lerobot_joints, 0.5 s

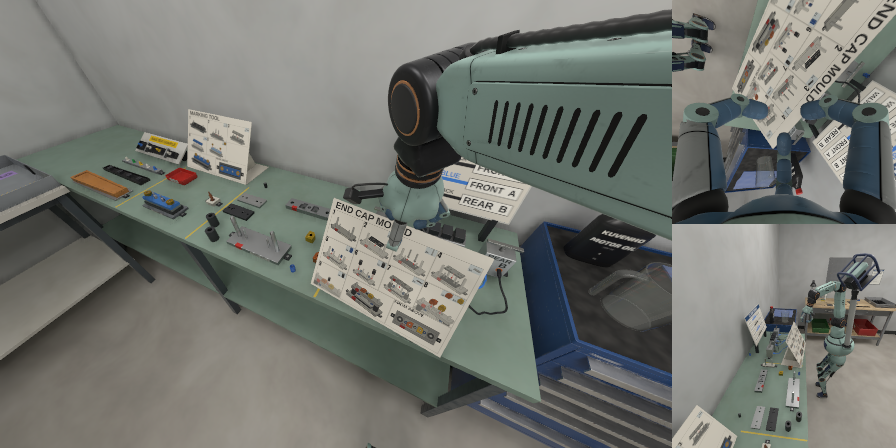R joints -42 -1 97 -15 68 49, 368 256 363, 25 0 -97, 97 -5 25, 40, tips 0 -28 133, 24 14 132, -24 14 133. Torso joints 298. Base. Head 25 45. Camera 44 244 673, 64 30 -71, 42 -91 0
{"j1.pos": -42.2, "j2.pos": -0.7, "j3.pos": 97.2, "j4.pos": -15.1, "j5.pos": 68.4, "j6.pos": 48.8, "grip.pos": 28, "thumb_x.pos": 0.0, "thumb_y.pos": -27.7, "thumb_z.pos": 132.5, "index_x.pos": 24.1, "index_y.pos": 14.3, "index_z.pos": 132.4, "middle_x.pos": -24.4, "middle_y.pos": 14.3, "middle_z.pos": 132.7, "t1.pos": 298.1, "forward.pos": 0.0, "left.pos": 0.0, "turn_left.pos": 0.0, "pan.pos": 25.0, "tilt.pos": 45.0}

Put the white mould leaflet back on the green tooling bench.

{"done": true}
